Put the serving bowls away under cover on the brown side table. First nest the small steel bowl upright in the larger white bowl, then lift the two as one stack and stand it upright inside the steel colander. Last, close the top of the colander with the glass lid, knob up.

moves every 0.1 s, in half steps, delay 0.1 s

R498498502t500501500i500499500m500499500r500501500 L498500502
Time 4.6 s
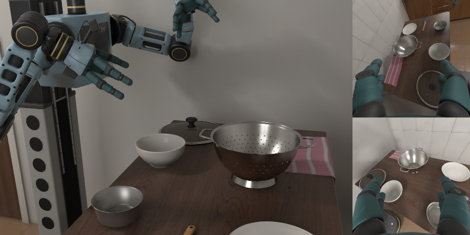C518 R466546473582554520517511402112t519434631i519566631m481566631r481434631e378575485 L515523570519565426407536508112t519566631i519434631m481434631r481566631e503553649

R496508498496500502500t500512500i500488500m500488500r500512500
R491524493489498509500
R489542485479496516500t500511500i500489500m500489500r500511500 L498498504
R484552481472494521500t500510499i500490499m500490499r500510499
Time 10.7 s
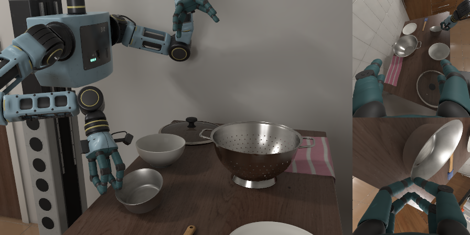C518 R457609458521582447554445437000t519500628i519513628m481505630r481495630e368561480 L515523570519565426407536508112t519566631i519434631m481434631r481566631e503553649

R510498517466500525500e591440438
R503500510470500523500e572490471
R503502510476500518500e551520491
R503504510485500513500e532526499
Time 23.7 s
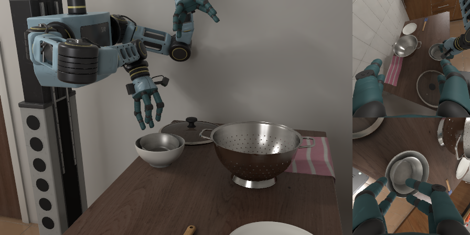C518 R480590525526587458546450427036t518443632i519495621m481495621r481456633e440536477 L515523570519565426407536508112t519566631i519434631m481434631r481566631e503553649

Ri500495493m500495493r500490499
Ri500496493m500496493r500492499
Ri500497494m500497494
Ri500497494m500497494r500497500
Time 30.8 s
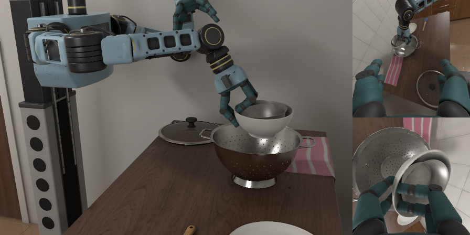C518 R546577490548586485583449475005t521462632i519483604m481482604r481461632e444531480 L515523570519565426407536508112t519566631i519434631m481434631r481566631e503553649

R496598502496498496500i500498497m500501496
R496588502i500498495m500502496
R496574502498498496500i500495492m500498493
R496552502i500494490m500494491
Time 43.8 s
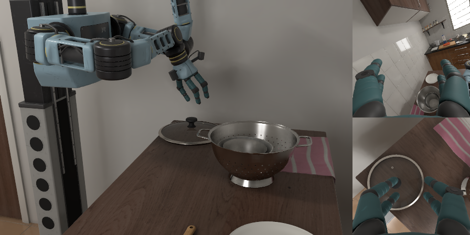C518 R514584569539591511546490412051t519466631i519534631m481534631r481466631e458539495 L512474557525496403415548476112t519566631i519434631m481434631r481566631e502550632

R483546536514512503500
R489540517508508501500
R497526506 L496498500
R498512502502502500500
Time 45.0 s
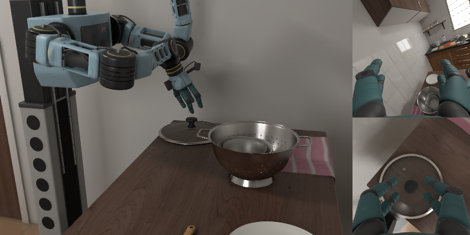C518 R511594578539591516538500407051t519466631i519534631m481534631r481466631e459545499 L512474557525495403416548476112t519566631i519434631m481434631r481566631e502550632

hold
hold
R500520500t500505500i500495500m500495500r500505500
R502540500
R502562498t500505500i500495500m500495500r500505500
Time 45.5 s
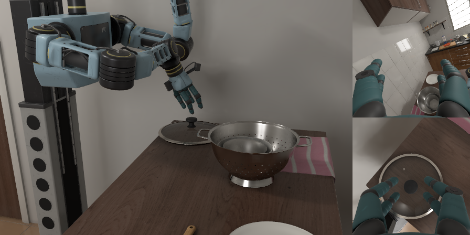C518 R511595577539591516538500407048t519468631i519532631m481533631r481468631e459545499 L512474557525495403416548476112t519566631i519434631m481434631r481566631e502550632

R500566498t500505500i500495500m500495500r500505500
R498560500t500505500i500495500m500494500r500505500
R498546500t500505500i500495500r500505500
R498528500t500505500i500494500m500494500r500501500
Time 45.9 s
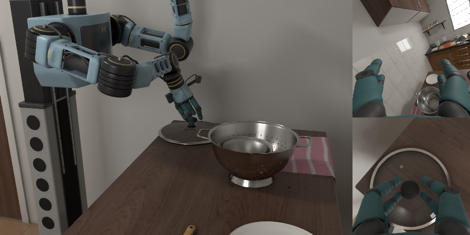C518 R512606577539591516538500407036t519474631i519527631m481527631r481473631e458550499 L512474557525495403416548476112t519566631i519434631m481434631r481566631e502550632

Rt500505500i500494500m500494500r500499500
Rt500505500i500494500m500494500
Rt500505500i500494500m500494500
Rt500500499i500494500m500494500
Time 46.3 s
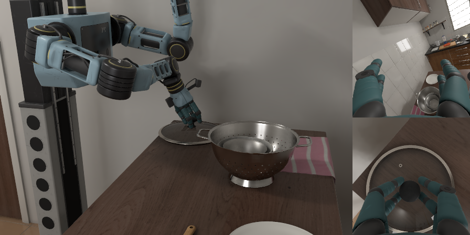C518 R512609577539591516538500407025t519479631i519520631m481520631r481473631e458552500 L512474557525495403416548476112t519566631i519434631m481434631r481566631e502550632

Rt500499500i500494500m500494500
Ri500494500m500494500
Ri500494500m500494500
Ri500499500m500494500
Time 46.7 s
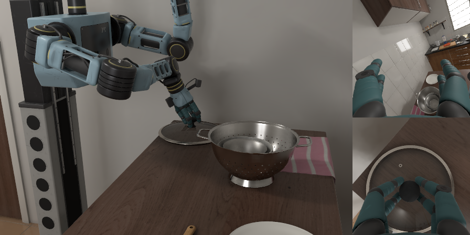C518 R512609577539591516538500407020t519478631i519515632m481514631r481473631e458552500 L512474557525495403416548476112t519566631i519434631m481434631r481566631e502550632

Rm500494500
Rm500494500 L496498500
Rt500502500i500497499r500501500
Rt500514495i500478490m500482490r500520494
Rt500526487i500463476m500466475r500538482
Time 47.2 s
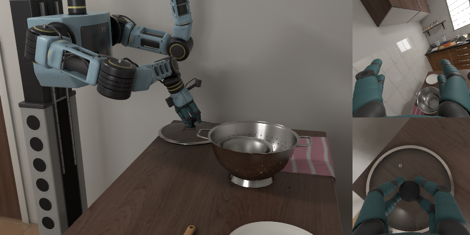C518 R512609577539591516538500407020t519478632i519515632m481509632r481473631e458552500 L512474557525495403416548476112t519566631i519434631m481434631r481566631e502550632

Rt500533481i500456464m500459462r500546471
Rt499528485i500464471m500464469r500537477
Rr500537477
Rt498522487i500466469m500464467r500538475
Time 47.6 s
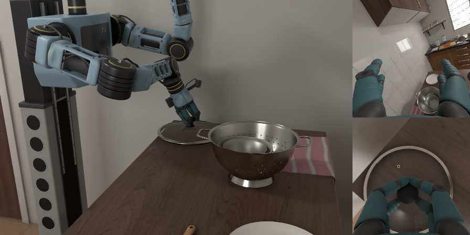C518 R512609577539591515538499407000t520489627i519504628m481502628r481483628e458552500 L512474557525495403416548476112t519566631i519434631m481434631r481566631e502550632

R498498500502500500500
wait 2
R498496500
R498490500
R498472498
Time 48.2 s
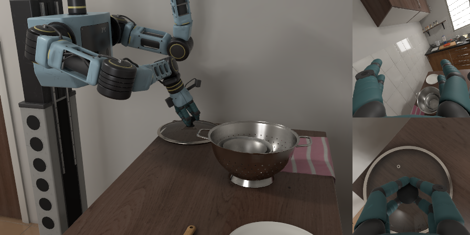C518 R512609577540591515538499407000t520490627i519504628m481502628r481483628e458552500 L512474557525495403416548476112t519566631i519434631m481434631r481566631e502550632

R498452498
R498422498
R498396498500502500500
R501376494500506500500
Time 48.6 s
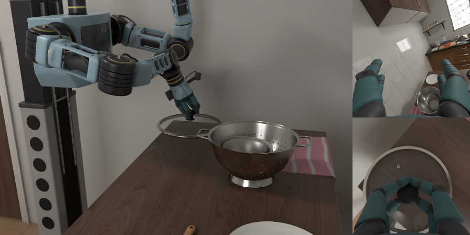C518 R512600577539591516537500407000t520490627i519504628m481502628r481483628e458549499 L512474557525495403416548476112t519566631i519434631m481434631r481566631e502550632

R507368483500512500500
R515374463500518500500
R525386440500520500500
R534410415500522500500
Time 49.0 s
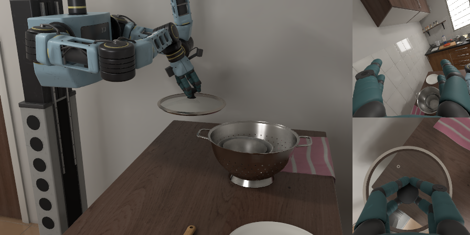C518 R513579573540591513531500405000t520490627i519504628m481502628r481483628e460539498 L512474557525495403416548476112t519566631i519434631m481434631r481566631e502550632

R543432396500524498500
R548456383500526498500
R549470379500526498500
R549480377500526500500
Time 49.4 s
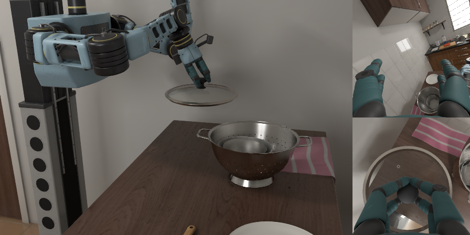C518 R521568556542590508517500402000t520490627i519504628m481502628r481483628e455534491 L512474557525495403416548476112t519566631i519434631m481434631r481566631e502550632

R549482377500526500500
R551482377500526500500
R551482377500526498500
R551482377498526498500
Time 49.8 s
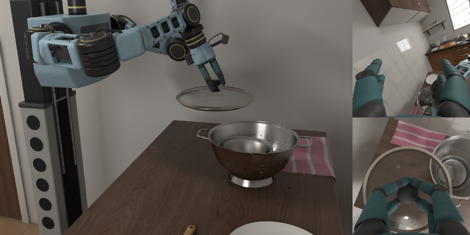C518 R530566534542591502502501400000t520490627i519504628m481502628r481483628e450533485 L512474557525495403416548476112t519566631i519434631m481434631r481566631e502550632

R549482377498526498500
R549482379498526498500
R550484381500524498500
R546486387500522498500
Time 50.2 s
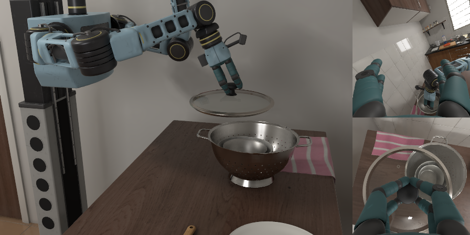C518 R539563513543590495487501401000t520490627i519504628m481502628r481483628e448532483 L512474557525495403416548476112t519566631i519434631m481434631r481566631e502550632

R543490398500520498500
R536496412498516498500
R528504429498512498500
R518512450498508498500
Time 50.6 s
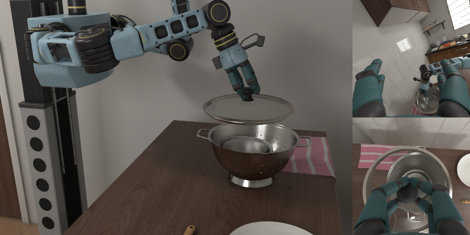C518 R547563495542590490476501403000t520490627i519504628m481502628r481483628e450530485 L512474557525495403416548476112t519566631i519434631m481434631r481566631e502550632

R511516471500506498500
R505512490
R500506498
hold
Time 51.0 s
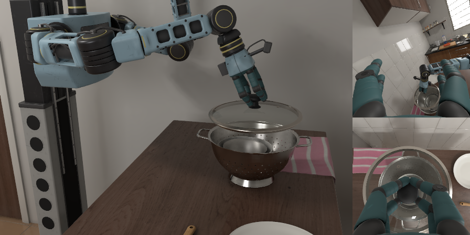C518 R549566489542590489473501404000t520490627i519504628m481502628r481483628e451531486 L512474557525495403416548476112t519566631i519434631m481434631r481566631e502550632

hold
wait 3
R496494504
R497494506
hold
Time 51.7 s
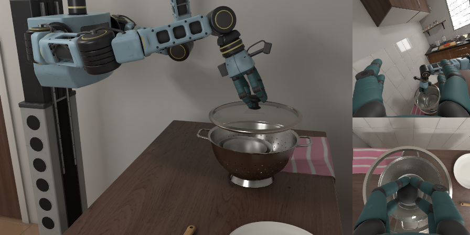C518 R549566489542590489473501404000t520490627i519504628m481502628r481483628e451531486 L512474557525495403416548476112t519566631i519434631m481434631r481566631e502550632

hold
hold
R496506496500502500500
R495520492498502502500
R493536491498504502500
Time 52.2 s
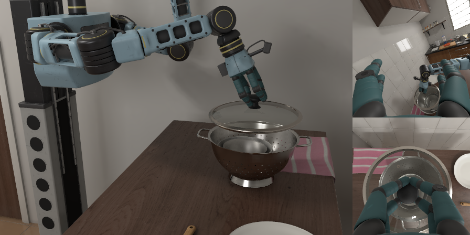C518 R549566489542590489473501404000t520490627i519504628m481502628r481483628e451531486 L512474557525495403416548476112t519566631i519434631m481434631r481566631e502550632

R496544496
R496544500498504500500
R496536502
R496526502
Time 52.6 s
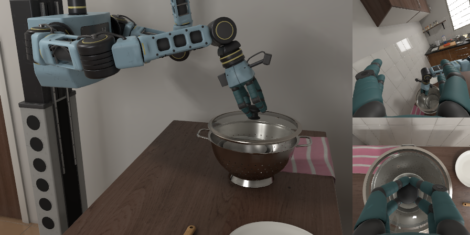C518 R549574488541590487471500404000t520490627i519504628m481502628r481483628e451534486 L512474557525495403416548476112t519566631i519434631m481434631r481566631e502550632

R496518502
hold
R496500502500502502500
hold
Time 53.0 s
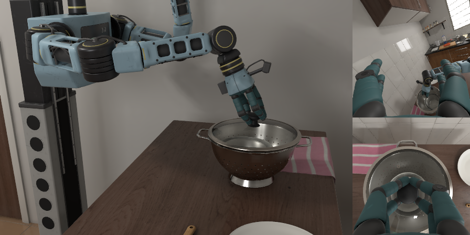C518 R549578488541590486470499405000t521490627i519504628m481502628r481483628e450536485 L512474557525495403416548476112t519566631i519434631m481434631r481566631e502550632

hold
hold
R498500500t498520488i500466471m500465469r500537476
Rt498511494i500478483m500477482r500526486
Rt498490502i500508500m500508500r500501500
